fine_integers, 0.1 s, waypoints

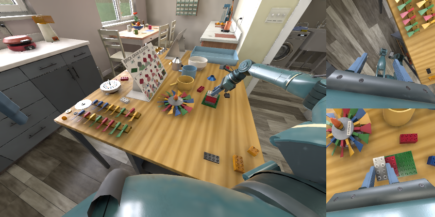R 534 -521 892, 38 31 -87, 65 -76 1, 30. L 356 248 1121, 1 2 -100, 10 -100 -2, 73. Base. Head -20 44. Camera 106 -28 1299, 68 -25 -69, -34 -94 0
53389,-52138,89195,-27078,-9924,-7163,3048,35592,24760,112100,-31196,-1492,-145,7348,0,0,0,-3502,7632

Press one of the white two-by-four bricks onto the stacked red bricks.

53532,-52077,88502,-27106,-9828,-7141,0,35661,24797,112072,-31194,-1493,-143,7348,-9,11,0,-3481,7632
